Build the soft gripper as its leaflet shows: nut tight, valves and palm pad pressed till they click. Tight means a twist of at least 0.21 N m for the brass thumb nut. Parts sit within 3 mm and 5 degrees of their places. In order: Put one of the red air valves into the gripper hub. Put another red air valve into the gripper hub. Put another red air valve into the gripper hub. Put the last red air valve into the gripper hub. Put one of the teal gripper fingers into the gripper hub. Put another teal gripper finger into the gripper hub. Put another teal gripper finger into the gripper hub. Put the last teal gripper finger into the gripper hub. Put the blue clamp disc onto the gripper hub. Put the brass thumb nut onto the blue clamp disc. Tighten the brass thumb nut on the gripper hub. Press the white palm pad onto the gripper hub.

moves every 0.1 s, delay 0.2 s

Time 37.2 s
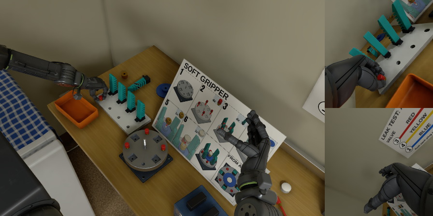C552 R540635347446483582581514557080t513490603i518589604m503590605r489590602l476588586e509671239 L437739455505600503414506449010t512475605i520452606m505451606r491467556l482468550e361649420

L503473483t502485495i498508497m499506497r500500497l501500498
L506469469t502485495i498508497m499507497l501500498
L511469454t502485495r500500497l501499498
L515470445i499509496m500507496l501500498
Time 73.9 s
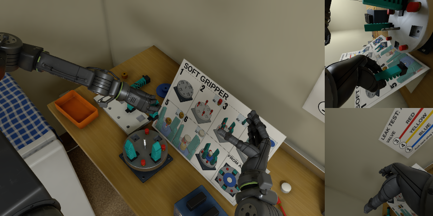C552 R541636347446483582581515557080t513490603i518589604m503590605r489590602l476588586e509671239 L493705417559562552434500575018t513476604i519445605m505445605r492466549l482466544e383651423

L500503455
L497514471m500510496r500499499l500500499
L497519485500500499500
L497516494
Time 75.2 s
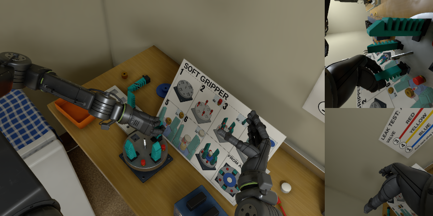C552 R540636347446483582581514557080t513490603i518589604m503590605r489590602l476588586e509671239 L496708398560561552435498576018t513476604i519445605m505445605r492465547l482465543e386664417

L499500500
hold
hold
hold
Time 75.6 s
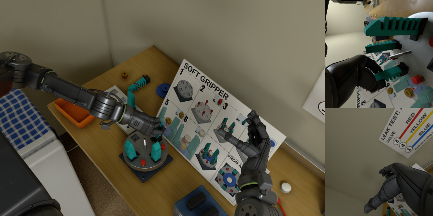C552 R540636347446483582581514557080t513490603i518589604m503590605r489590602l476588586e509671239 L496709398560560552436497577018t512476604i519445605m505445605r491464547l481465543e387664417

hold
hold
L498499500
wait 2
L498499499498499499500
L497498499497499498500
L497498499497499498500
Lt502480493i499511497
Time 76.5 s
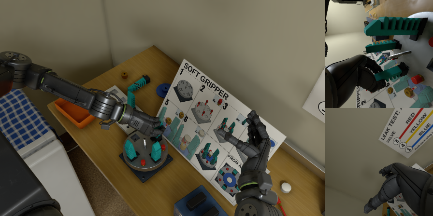C552 R540636347446483582581514557080t513490603i518589604m503590605r489590602l476588586e509671239 L495709398560560552436498577018t512476604i520445605m505445605r491464547l481465543e387664417

hold
L499500500
hold
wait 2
L499500499
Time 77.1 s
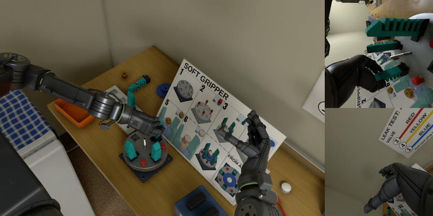C552 R540636347446483582581515557080t513490603i518589604m503590605r489590602l476588586e509671239 L495709398561561551435501576018t512476604i520445605m505445605r491464547l481465543e385665417

L500502499499499499500
L500504499
L499505499
L499505499
L498505500
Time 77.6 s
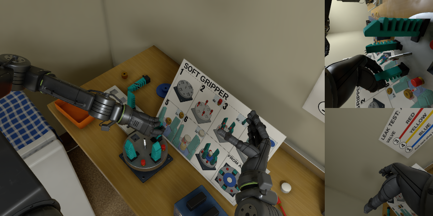C552 R540636347446483582581514557080t513490603i518589604m503590605r489590602l476588586e509671239 L496710398561561551435502576018t512476604i520445605m505445605r491464547l481465543e386666416

L498506500t503480493
L498506500
L499504500
hold
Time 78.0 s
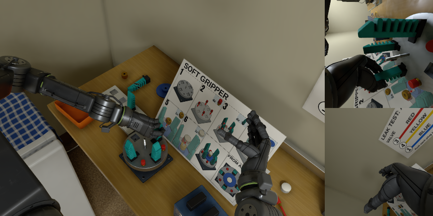C552 R540636347446483582581514557080t513490603i518589604m503590605r489590602l476588586e509671239 L495711398561561551435502576018t512476604i520445605m505445605r491464547l481465543e385667416

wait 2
Lt501489497i499505498m499505498
L499498500t501500500i500501500m500501500
Lt500501500i500499500m500499500
L499497500t500501500i500498500m500498500
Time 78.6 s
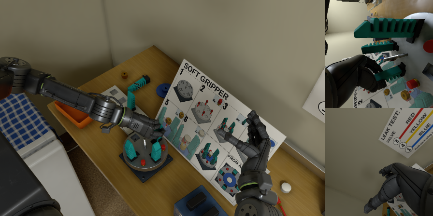C552 R540636347446483582581514557080t513490603i518589604m503590605r489590602l476588586e509671239 L495712398561561551435502576018t512476604i520445605m505445605r491464547l481465543e385667415

L498492499t500501500i500498500m500498500
L498484499t500502500i500497500m500497500
L498475499t500508500i500492500m500492500r500502502l500501503
L498469500500500501500t500507500i500493500m500494500r500501503e503478512
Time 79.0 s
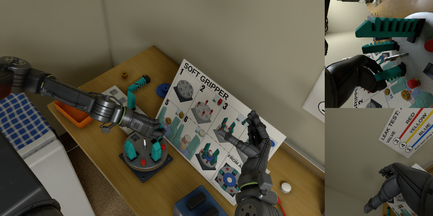C552 R540636347446483582581515557080t513490603i518589604m503590605r489590602l476588586e509671239 L496712398561561551435502576023t512479604i520443606m505443605r491464547l481465543e385667415

L496467504498500503500m500496500r500502506l501501505
L493468511495500506500l501500503
L485473525491501512500r500500503l500500502
L477481540487501517500r500500502l500500501
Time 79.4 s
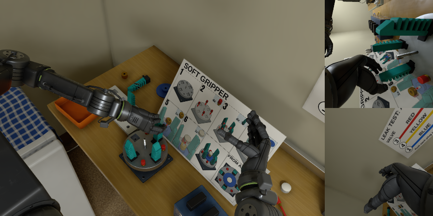C552 R540636347446483582581514557080t513490603i518589604m503590605r489590602l476588586e509671239 L495703398560561551434501576037t512485605i520435606m505436605r491465551l481466546e386662419

L470489552484500520500l500500501
L468494559482499521500e489449511
L467499562481498522500r500500501l500500501e488475504
L467504561481500522500e495494501
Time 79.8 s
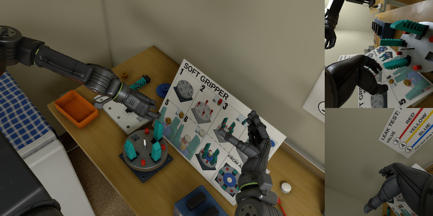C552 R541636347446483582581514557080t513490603i518589604m503590605r489590602l476588586e509671239 L489697407550575543435500576038t512486604i520435606m505436605r491466554l482466548e384644425

L468509559480501522500
L469515557480501522500
L472521553481501522500
L476527545483501520500
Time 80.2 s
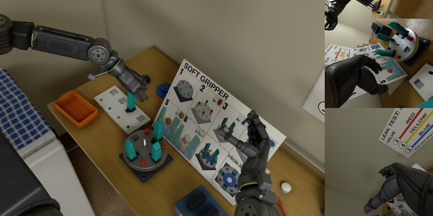C552 R540636347446483582581515557080t513490603i518589604m503590605r489590602l476588586e509671239 L478699426530592527434499575038t512486604i520435606m505436605r491466555l481466549e381637426

L484529531487501515500
L491528517
L496520506497500505500
hold
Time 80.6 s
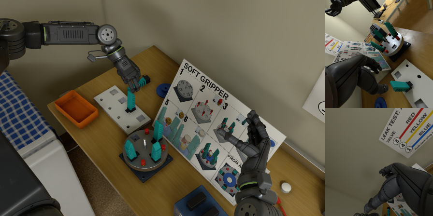C552 R540636347446483582581515557080t513490603i518589604m503590605r489590602l476588586e509671239 L470707441510599507435501576038t512486604i520435606m505436605r491466555l481466549e389642425

hold
hold
hold
hold
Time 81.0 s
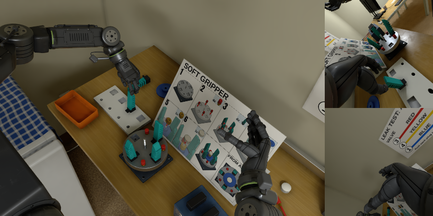C552 R540635347446483582581514557080t513490603i518589604m503590605r489590602l476588586e509671238 L469712442505600504436500576038t512486604i520435606m505436605r491466555l481466549e393645424

L500509500
L500518501
L501527501500499500500
L500530502
L501527501
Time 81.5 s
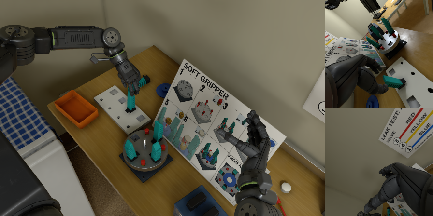C552 R540635347446483582581514557080t513490603i518589604m503590605r489590602l476588586e509671239 L469714443505600504435500576038t512486604i520435606m505436605r491466555l481466549e395646424

L500522500e514510494
L499514499
L499507499
hold
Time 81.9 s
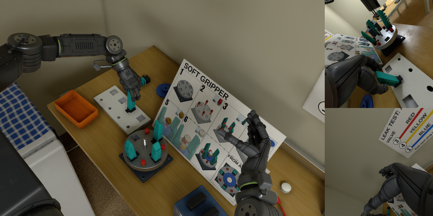C552 R540636347446483582581515557080t513490603i518589604m503590605r489590602l476588586e509671239 L470723443505600504435500576038t512486604i520435606m505436605r491466555l481466549e399651421

hold
hold
Lt500497500i500503500m500503500l501501501
L499499500t500491500i500509500m500509500
Lt500488500i500513500m500512500
